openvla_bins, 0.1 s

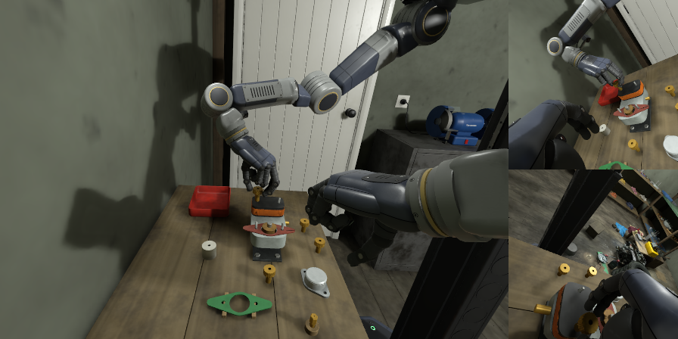R 9 48 636, -7 92 39, 93 20 -30, 29, tips 15 25 124, 23 69 125, 6 69 125, -10 41 64, -21 39 57. L 113 90 339, -23 76 61, 48 63 -60, 55, tips 15 -12 124, 24 -82 125, 6 -82 126, -10 -40 66, -21 -39 60. Base. Camera 430, 6 -92 -39

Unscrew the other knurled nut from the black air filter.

129 128 128 126 162 143 76 128 128 128 128 128 128 128 128 128 128 127 128 128 128 128 128 128 128 128 128 128 147 128 128 128 128 128 128 128 128 128 128 128 128 128 128 128 128 128 128
